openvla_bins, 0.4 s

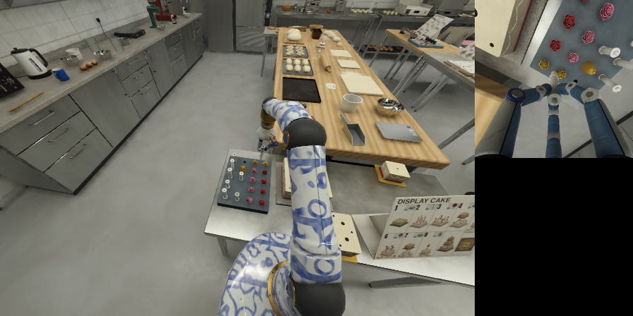R 136 -51 862, -1 65 76, -99 -12 9, 11, tips 0 -12 146, 12 7 146, -12 6 146. Base. Camera 801, 0 -65 -76

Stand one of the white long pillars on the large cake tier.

199 131 104 128 130 130 0 128 128 128 128 128 128 128 128 128 128 128 128
